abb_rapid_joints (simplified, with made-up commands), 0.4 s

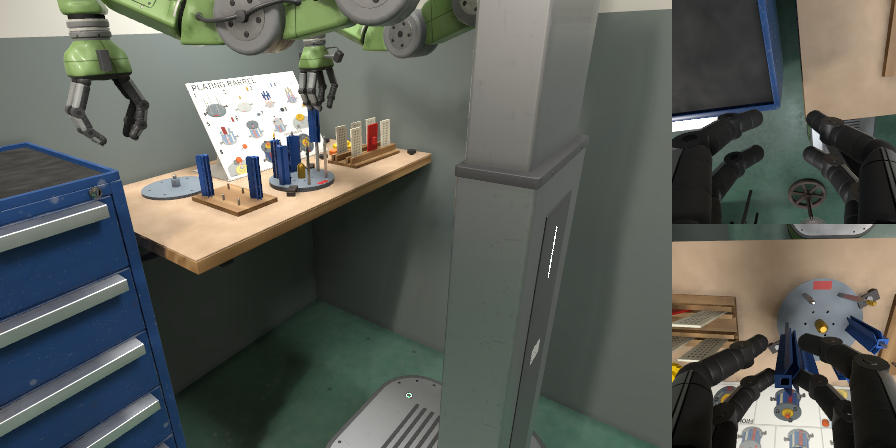R joints 2 -12 70 54 118 147 27, 503 -223 1004, 0 -3 -100, -2 100 -3, 26, tips 18 -21 146, 18 21 146, -18 14 148, -18 -15 149. L joints 22 -17 85 45 59 -147 118, 467 354 1037, 0 0 -100, -16 -99 0, 37, tips 18 27 147, 18 -26 146, -18 -26 146, -18 26 146. Torso joints 810. Base. Camera -311 696 1179, 59 -70 -40, -78 -63 -4
T_ROB_R: MoveAbsJ [2.3,-12.4,70.3,54.5,118.5,147.2,26.5], v10, fine, tool0;
T_ROB_R: g_MoveTo 25.5;
T_ROB_R: Set_thumb [18.4,-21.0,146.5];
T_ROB_R: Set_index [18.4,20.5,146.3];
T_ROB_R: Set_middle [-18.4,13.9,148.4];
T_ROB_R: Set_ring [-18.4,-14.9,148.8];
T_ROB_L: MoveAbsJ [22.1,-17.4,84.9,45.1,59.5,-147.3,118.5], v10, fine, tool0;
T_ROB_L: g_MoveTo 37.3;
T_ROB_L: Set_thumb [18.4,26.8,147.0];
T_ROB_L: Set_index [18.4,-26.4,146.1];
T_ROB_L: Set_middle [-18.4,-26.4,146.1];
T_ROB_L: Set_ring [-18.4,26.4,146.1];
Set_torso [810.0];
Set_base [0.0,0.0,0.0];

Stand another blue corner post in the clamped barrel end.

T_ROB_R: MoveAbsJ [2.4,-9.5,55.4,60.4,128.0,134.6,36.1], v200, fine, tool0;
T_ROB_R: g_MoveTo 25.9;
T_ROB_R: Set_thumb [18.4,-21.2,146.5];
T_ROB_R: Set_index [18.4,20.7,146.2];
T_ROB_R: Set_middle [-18.4,5.0,145.5];
T_ROB_R: Set_ring [-18.4,-6.2,146.2];
T_ROB_L: g_MoveTo 37.1;
T_ROB_L: Set_index [18.4,-26.7,146.2];
T_ROB_L: Set_middle [-18.4,-26.7,146.2];
T_ROB_L: Set_ring [-18.4,26.7,146.2];
Set_base [-0.1,0.0,0.0];
